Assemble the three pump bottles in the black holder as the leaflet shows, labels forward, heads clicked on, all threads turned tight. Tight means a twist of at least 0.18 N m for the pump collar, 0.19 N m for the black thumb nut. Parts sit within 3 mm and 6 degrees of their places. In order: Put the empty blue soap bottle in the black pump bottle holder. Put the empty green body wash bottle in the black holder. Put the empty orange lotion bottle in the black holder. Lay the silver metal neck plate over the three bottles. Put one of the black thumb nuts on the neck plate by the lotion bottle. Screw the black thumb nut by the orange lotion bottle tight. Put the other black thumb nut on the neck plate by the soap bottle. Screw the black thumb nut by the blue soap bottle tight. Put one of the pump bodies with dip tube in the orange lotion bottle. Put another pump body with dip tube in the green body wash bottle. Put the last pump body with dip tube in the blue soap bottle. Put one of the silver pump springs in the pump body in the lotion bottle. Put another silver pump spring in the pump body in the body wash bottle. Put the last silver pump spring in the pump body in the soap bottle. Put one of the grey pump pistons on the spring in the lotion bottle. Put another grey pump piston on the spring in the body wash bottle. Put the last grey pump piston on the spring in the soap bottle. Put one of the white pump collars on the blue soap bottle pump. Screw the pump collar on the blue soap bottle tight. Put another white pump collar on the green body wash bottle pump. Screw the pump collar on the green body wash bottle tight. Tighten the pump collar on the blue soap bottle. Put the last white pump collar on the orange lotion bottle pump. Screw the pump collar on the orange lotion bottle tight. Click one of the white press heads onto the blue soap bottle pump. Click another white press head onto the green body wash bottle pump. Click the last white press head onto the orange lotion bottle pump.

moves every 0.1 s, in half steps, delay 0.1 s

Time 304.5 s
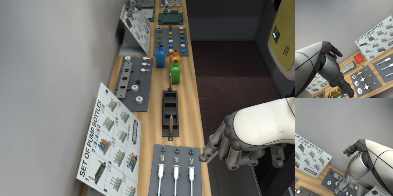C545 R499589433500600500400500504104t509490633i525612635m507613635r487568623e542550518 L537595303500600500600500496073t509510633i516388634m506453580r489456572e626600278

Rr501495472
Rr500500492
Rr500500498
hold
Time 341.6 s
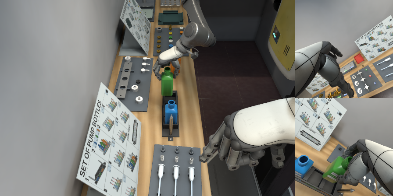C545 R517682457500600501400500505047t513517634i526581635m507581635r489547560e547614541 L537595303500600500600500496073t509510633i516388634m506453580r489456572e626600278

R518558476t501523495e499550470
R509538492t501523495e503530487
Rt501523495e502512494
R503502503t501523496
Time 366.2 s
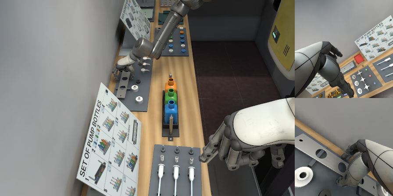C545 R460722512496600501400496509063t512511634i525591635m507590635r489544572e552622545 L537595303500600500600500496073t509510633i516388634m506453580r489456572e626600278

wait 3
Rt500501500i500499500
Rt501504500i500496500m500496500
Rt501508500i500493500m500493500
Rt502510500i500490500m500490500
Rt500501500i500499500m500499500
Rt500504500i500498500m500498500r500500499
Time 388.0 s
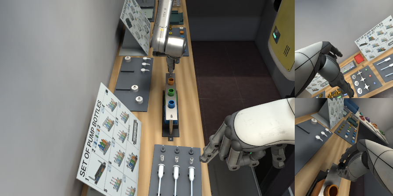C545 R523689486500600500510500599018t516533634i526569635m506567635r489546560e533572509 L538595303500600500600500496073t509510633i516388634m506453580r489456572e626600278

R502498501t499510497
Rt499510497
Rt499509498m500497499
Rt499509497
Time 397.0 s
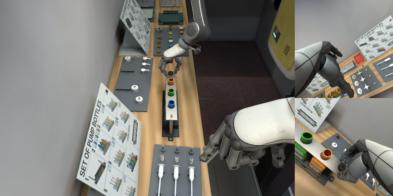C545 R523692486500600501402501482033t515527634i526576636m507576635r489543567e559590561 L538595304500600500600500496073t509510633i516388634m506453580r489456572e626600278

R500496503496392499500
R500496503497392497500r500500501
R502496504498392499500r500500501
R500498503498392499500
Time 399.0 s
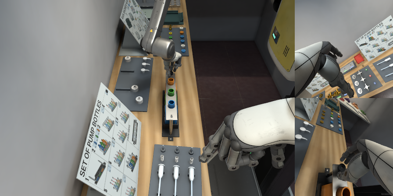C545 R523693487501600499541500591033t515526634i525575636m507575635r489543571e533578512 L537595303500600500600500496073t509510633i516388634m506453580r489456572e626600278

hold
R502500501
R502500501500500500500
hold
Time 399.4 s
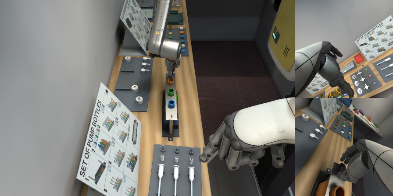C545 R523693487500600500524500597033t515526634i525575636m507575635r489543571e533576509 L537595304500600500600500496073t509510633i516388634m506453580r489456572e626600278

hold
hold
hold
hold
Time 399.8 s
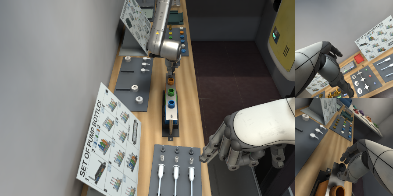C545 R523693486500600500524500597033t515526634i525575636m507575635r489543571e533576509 L537595303500600500600500496073t509510633i516388634m506453580r489456572e626600278

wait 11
Rt500502500i500498500m500498500
Rt501505500i500494500m500495500
Rt501505500m500495500
Rt501505500i500494500m500495500
Rt500502500i500499500m500499500
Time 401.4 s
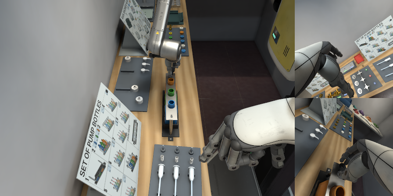C545 R523693486500600500524500597025t515530635i525570636m507571635r489543571e533576509 L537595303500600500600500496073t509510633i516388634m506453580r489456572e626600278

Rt501506498i500498499m500498499r500500499
Rt501512496i499496498m499496498r500500497
Rt502517494i499493497m499494497
R502498504500504500500t501516495i499494498r500500497
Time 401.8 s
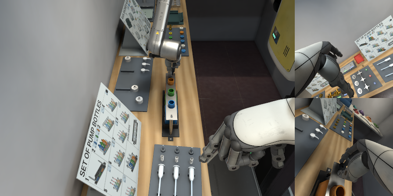C545 R523693486500600500524500597020t515532634i525567635m507568634r489543569e533576509 L537595303500600500600500496073t509510633i516388634m506453580r489456572e626600278

R503498505500538500500t501516495i499493498m500495498r500500497
R503498505500578500500t501516496r500500497
R503498505500598500500t501516496m500496499r500501497
R505498504500602500500t501516495r500501497e508536546
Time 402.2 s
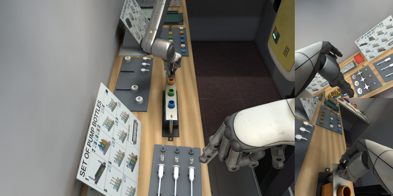C545 R523693486500600500566500575018t516532634i525567634m506566634r489543565e533582515 L537595303500600500600500496073t509510633i516388634m506453580r489456572e626600278

R505498504500602500500t501516495r500501497
R503498503499602502500t501517495r500501497
R505498504499602502500t501516495
R505498504497602500500t501516495r500501498e530520573 Le497494500
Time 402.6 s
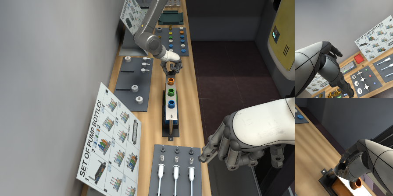C545 R523693486500600501598500518018t516532634i525567635m506566634r489545562e536586525 L537595303500600500600500496073t509510633i516388634m506453580r489456572e626600278

R504498501497602500500t501516495r500501499
R504498501499602502500t501516495r500502499
R503498503499602502500t501516495
R504498501497602500500t500516495
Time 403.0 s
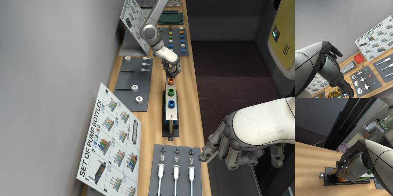C545 R523693486500600501583501445018t516532634i525567635m506566634r489547560e543589541 L537595304500600500600500496073t509510633i516388634m506453580r489456572e627600278

R504498501497602500500t500516495
R502498501497602500500t500516495e557494569
R502498501499602502500t500516495
R503498500499602502500t500516495
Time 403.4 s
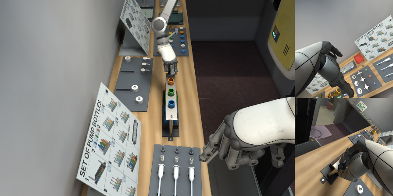C545 R522693486501600501522501403018t516533634i525567635m506566634r489547560e555588557 L538595304500600500600500496073t509510633i516388634m506453580r489456572e626600278

R503498500497602503500t500516495
R502498501499602502500t500516495
R500498500499602502500t500516495
R500498500499604502500t500516495
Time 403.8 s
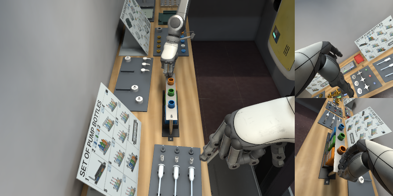C545 R522693486501600500441501420018t516532634i525567635m506566634r489547560e562583564 L538594304500600500600500496073t509510633i516388634m506453580r489456572e626600278

R498498499500602503500t500516496e499532504
R500498500502602501500t500516496e496562502
R502498504502602501500t500518495i499496499m500498499
R502500501503602503500t500517495i499495499e458552459
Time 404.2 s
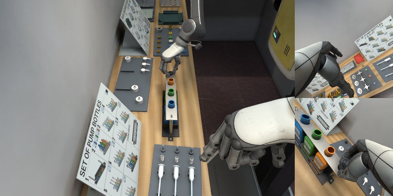C545 R522693486502600499403501475018t515532634i525566634m506566634r489547560e562589564 L538594304500600500600500496073t509510633i516388634m506453580r489456572e626600278

R502500501504602501500t500517495m500497499
R500500503504602501500t500516495e448552435
R500500503504602501500t500516495i499494498e451546435
R500498503503598500500t499516495
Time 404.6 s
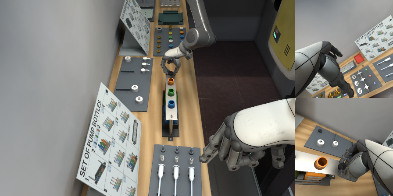C545 R523693486501600499418501557018t516532634i525566635m506566634r489547560e551603551 L538595303500600500600500496073t509510633i516388634m506453580r489456572e626600278

R502498504503564500500t499516495
Rt499516495
Rt499516495
Rt499516495
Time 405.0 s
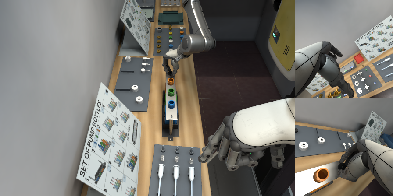C545 R523693486501600499436501577018t516532634i525567635m506566634r489547560e549607547 L537595303500600500600500496073t509510633i516388634m506453580r489456572e626600278

Rt499516495
Rt499516495
Rt499516495
Rt499516495
Rt499516495
Rt499516495
Rt499516495
Rt499516495
Rt499516495
Rt499516495
Rt499510497i500496499m500498499
R500498503500498500500t500502500i500499500m500499500
R500498503500494500500t500499500i500501500m500501500
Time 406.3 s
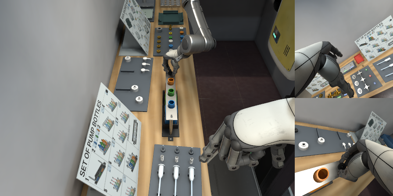C545 R523693486501600500436501577018t516532634i526567635m506567634r489547560e549607547 L537595303500600500600500496073t509510633i516388634m506453580r489456572e626600278

R502498504502488501500
R502498504499472502500t500500499i500501500m500502500e505482510
R502496501499438502500t500500499i500502500
R502494501500410500500t500497500i500504500m500504500e533452554
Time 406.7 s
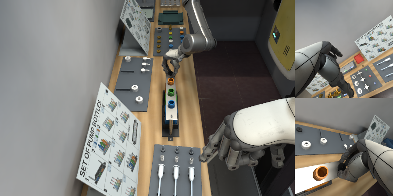C545 R522693487500600500428500569022t515529634i525568635m506568634r489547560e549605548 L537595303500600500600500496073t509510633i516388634m506453580r489456572e626600278

R502494504498398499500t499496500i500506500m500505500r500498504
R502494504497396500500m500505500r500499505e552448562
R503496503497396500500t500499500i500503500m500504501r500499506
R503496500497396500500r500499506e545452546
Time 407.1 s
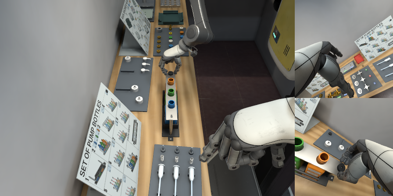C545 R522693486501600501400501504031t515526634i526573635m506573634r489546563e557595560 L538594304500600500600500496073t509510633i516388634m506453580r489456572e626600278

R503496500496398499500i500501500
R502496501496398499500r500498504
R503498503496398499500
R503498503496398499500
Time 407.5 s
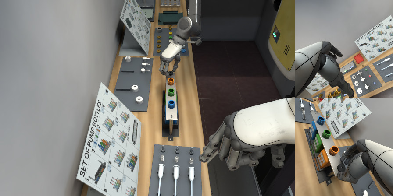C545 R522692486500600501425501433032t515526634i525575635m506575635r489544570e564586566 L538595303500600500600500496073t509510633i516388634m506453580r489456572e626600278

R503496503498396499500r500500501
R503496503498396499500e457494458
R502498501500398497500
R503498503500398497500
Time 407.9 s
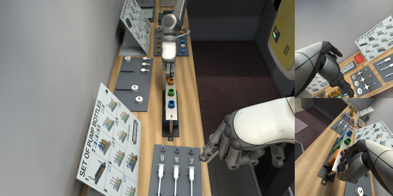C545 R523692486499600500503500400033t515526634i525575635m506575635r489543571e556583558 L537595304500600500600500496073t509510633i516388634m506453580r489456572e626600278

R502498501500398497500
R502498501501398498500
R503496500501398498500e447516424
R504498501501396498500
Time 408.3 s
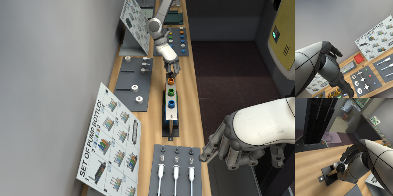C545 R523692486499600499565500424033t515526634i525575635m506575635r489544571e548584547 L537595304500600500600500496073t509510633i516388634m506453580r489456572e626600278

R503500503501398498500
R502498501503398500500
R502498501503396500500
R503498503503396500500
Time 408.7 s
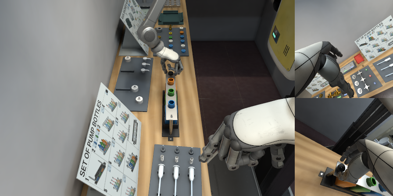C545 R523692486500600499600500500033t515526634i525575635m506575635r489544571e537584528 L537595303500600500600500496073t509510633i516388634m506453580r489456572e626600278

R503500503503398500500
R503502503503398500500e484494447
R502502501503398500500
R500502503502398501500
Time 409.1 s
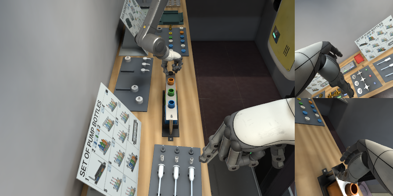C545 R523693486500600499578500563033t515526634i525575635m506575635r489544571e534582519 L537595303500600500600500496073t509510633i516388634m506453580r489456572e626600278

R502502501502396501500
R502500501502412501500
R503498500502452501500
hold
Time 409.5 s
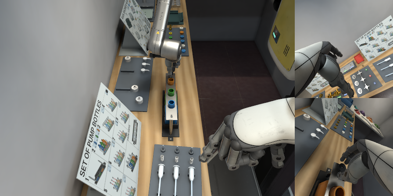C545 R523693487500600499516501599033t515526634i525575635m506575635r489544571e533576510 L537595303500600500600500496073t509510633i516388634m506453580r489456572e626600278

hold
hold
hold
hold
